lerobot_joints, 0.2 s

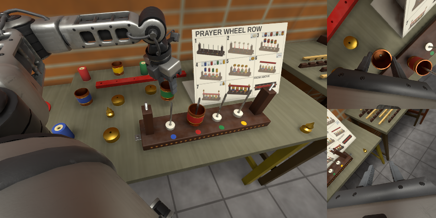R joints 84 93 -57 130 -95 71 32, 413 -339 1018, 70 10 -71, 15 -99 0, 43. L joints 87 71 -84 119 -98 82 39, 426 287 864, 26 -4 -97, -16 -99 0, 51. Torso joints 297. Base. Head 38 47. Camera 103 50 1171, 54 43 -73, 62 -78 0
{"right_j1.pos": 83.9, "right_j2.pos": 93.3, "right_j3.pos": -57.2, "right_j4.pos": 130.4, "right_j5.pos": -95.0, "right_j6.pos": 71.0, "right_j7.pos": 31.7, "right_grip.pos": 40, "left_j1.pos": 87.5, "left_j2.pos": 70.7, "left_j3.pos": -84.2, "left_j4.pos": 119.0, "left_j5.pos": -98.5, "left_j6.pos": 81.7, "left_j7.pos": 39.5, "left_grip.pos": 47, "t1.pos": 297.1, "forward.pos": 0.0, "left.pos": 0.0, "turn_left.pos": 0.0, "pan.pos": 38.3, "tilt.pos": 46.5}

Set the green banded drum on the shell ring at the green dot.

{"right_j1.pos": 84.4, "right_j2.pos": 93.3, "right_j3.pos": -57.5, "right_j4.pos": 130.3, "right_j5.pos": -94.9, "right_j6.pos": 71.1, "right_j7.pos": 31.7, "right_grip.pos": 40, "left_j1.pos": 93.2, "left_j2.pos": 63.4, "left_j3.pos": -83.9, "left_j4.pos": 117.9, "left_j5.pos": -95.1, "left_j6.pos": 86.6, "left_j7.pos": 45.4, "left_grip.pos": 43, "t1.pos": 296.4, "forward.pos": 0.0, "left.pos": 0.0, "turn_left.pos": 0.0, "pan.pos": 38.3, "tilt.pos": 46.5}
